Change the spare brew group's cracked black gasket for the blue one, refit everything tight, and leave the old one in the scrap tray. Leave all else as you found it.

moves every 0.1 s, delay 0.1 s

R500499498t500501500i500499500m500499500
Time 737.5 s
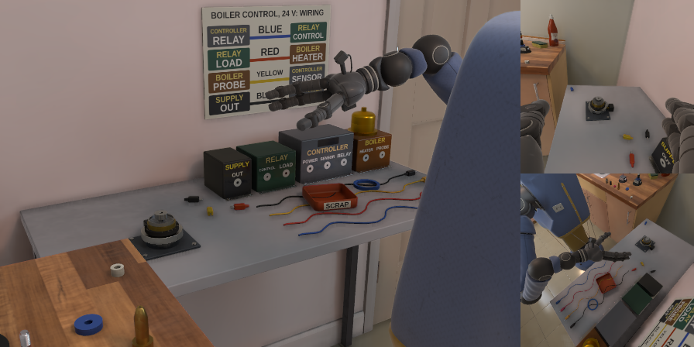C520 R513567542409530471468492594152t500408677i515590678m485590678e668616568

R495500497503498497500t500509500i500491500m500491500
R489501495506495493500t500512500i500488500m500488500
R480501491509493490500t500511499i500489499m500489499
R472504488510492488500t500508499i500490499m500490499
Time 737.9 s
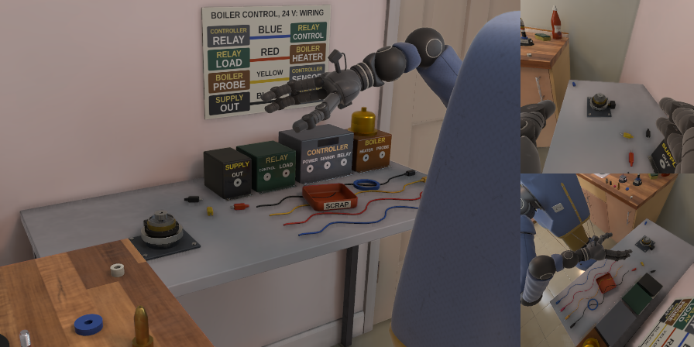C520 R510568541413537469463489592139t500418677i515580679m485580679e664612572

R467505485510492488500t500507500i500489500m500489500
R463506483510493488500t500506500i500488500m500488500
R462507482510493488500t500506500i500488500m500488500
R461507482510493488500t500507500i500488500m500488500
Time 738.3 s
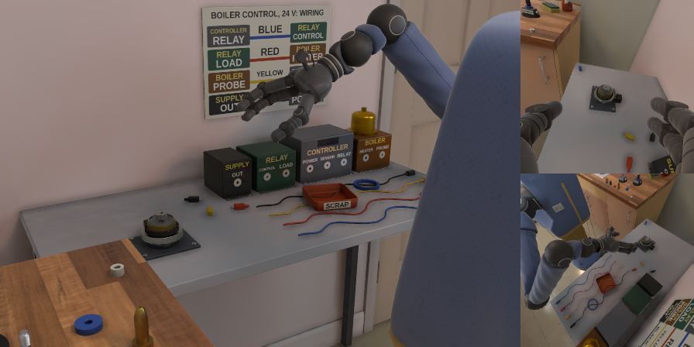C520 R496571534424555466450483585117t500427677i515566678m485566678e642597581

R461507482510493488500t500508500i500488500m500488500e444456509
R461507482510493488500t500508500i500488500m500488500e451445509
R462506483510493488500t500509500i500488500m500488500e454440506
R462506483510493489500t500509500i500488500m500488500e452439501
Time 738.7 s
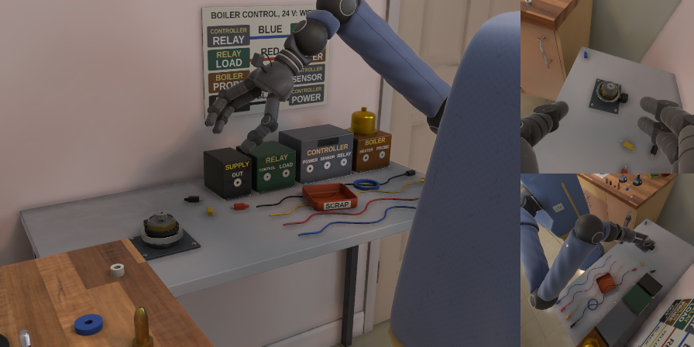C520 R480575527439572467438482576094t500436677i515552678m485552678e617578585

R461507482510492489500t500510500i500488500m500488500e453436497
R461509482510493489500t500510500i500488500m500488500e453433492
R462510482510493489500t500510500i500488500m500488500e454430487
R463512483510493489500t500511500i500488500m500488500e453433481
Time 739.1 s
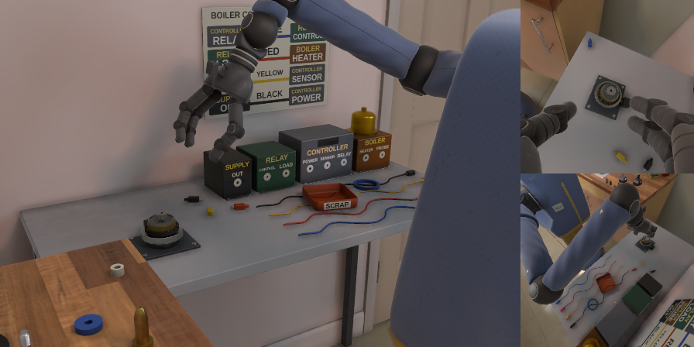C520 R464580520455585472427483566068t500448677i515538678m485538678e596550583

R466517485510493489500t500512500i500489500m500489500e453437475
R467519485509492490500t500512500i500495500m500495500e453440470
R474526487509492489500t500512500i500496500m500496500e455447466
R480527490510493489500t500512500e457452463
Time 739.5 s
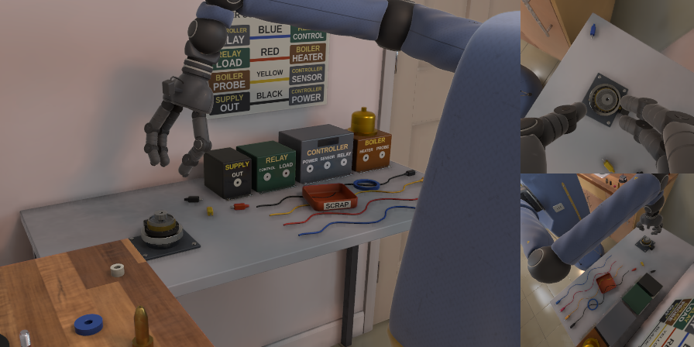C520 R450589514473594480417488555043t500462677i515527678m485527678e576523573

R487524493510493490500t500504499i500496499m500496499e461457462
R492521495510493490500t500515495i500486496m500486496e463463461
R496515496510492489500t500503500i500498500m500498500e464464458
R497510496510492489500t500512497i500493498m500493498e465465454
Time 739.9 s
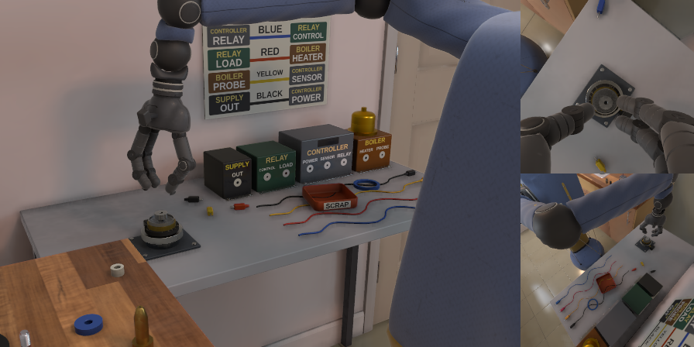C520 R446600513490599492411495545022t500475674i515519676m485519676e559504557

R498504498508495492500t500497502i500507502m500507502e474475464
Re487490482
R501499500
Rt500498501
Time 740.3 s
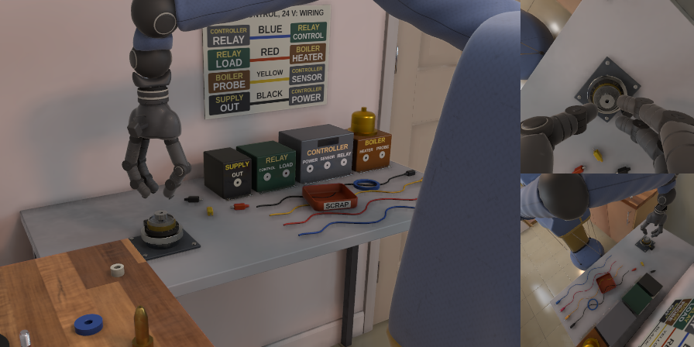C520 R445602512500600500408500539026t500475676i515523678m485523678e549493543

R501499499500499500500
hold
R500500498
R501508499e499498498
